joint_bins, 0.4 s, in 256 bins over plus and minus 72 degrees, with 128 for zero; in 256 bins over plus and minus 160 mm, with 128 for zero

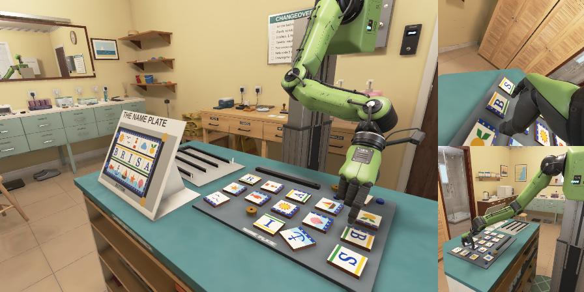R joints 3 39 76 -71 75, 423 -551 65, -2 -6 -100, 26 -96 5, 42, tips 15 8 124, 15 86 125, 6 44 75, -10 40 66. Torso joints 908. Base. Camera 626 -1031 367, -80 51 -32, 55 84 -3

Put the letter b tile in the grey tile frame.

132 127 121 130 125 111 128 128 128 128 128 128 128 128 128 128 128 128 128 128 128 128
